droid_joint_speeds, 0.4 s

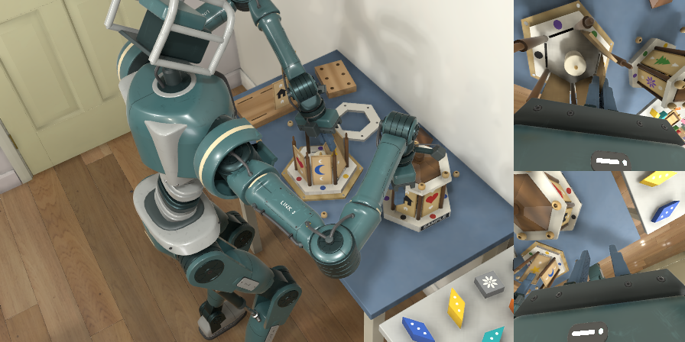R joints 108 89 -94 118 -83 102 -126, 340 -412 242, 0 0 -100, -42 -91 0, 36. L joints 111 -3 -117 103 -90 48 133, 370 -115 134, 19 -24 -95, 41 -86 29, 4. Torso joints 406. Base. Camera -323 -1111 1413, 28 61 -74, 84 -53 -12

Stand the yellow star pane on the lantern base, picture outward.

[0.00, 0.00, 0.00, 0.00, 0.00, 0.00, 0.00, 0.67, 0.00, 0.00, -0.01, 0.00, 0.00, -0.01, 0.00, 1.00, -0.001, 0.000, 0.000, 0.000]
